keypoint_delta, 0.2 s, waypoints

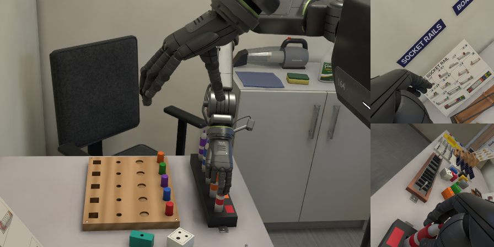R 136 620 942, 1 100 0, -1 0 -100, 15, tips 12 26 104, 20 53 105, 5 54 105, -8 35 50, -18 34 45. L 16 234 576, 0 100 0, 99 0 13, 81, tips 13 10 103, 18 -89 104, 3 -90 105, -11 -90 102, -24 -88 86. Base. Camera 720, 3 43 90, 100 -7 0

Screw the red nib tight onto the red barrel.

R499500502513501478483500521t501509498i499494498m500496499r499501498l500501499 L501500501500500500500499500 B500500500
